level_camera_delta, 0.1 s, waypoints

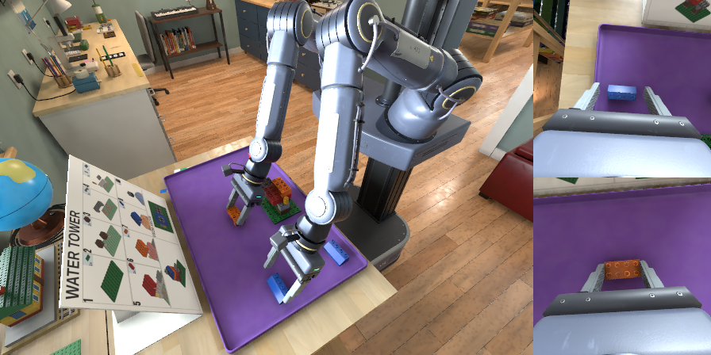R -136 598 484, -47 84 -27, -50 -1 86, 62. L -11 563 257, -46 85 -25, -47 0 88, 79. Base. Camera 625, -5 69 73, 100 7 0

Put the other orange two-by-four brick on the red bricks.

R508477503500500500489 L500500501500500500500 B500500500
